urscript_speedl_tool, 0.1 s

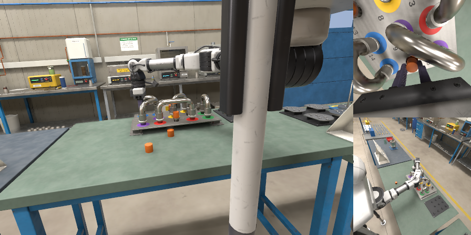R -191 235 939, 0 100 0, 6 0 -100, 28. Base. Camera 313, -2 29 96, 100 6 0

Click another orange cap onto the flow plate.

speedl(in_tool([0.001, -0.002, 0.024, 0.00, 0.00, 0.00]), a=5)
rq_move(216)
set_base([0.000, 0.000, 0.00])
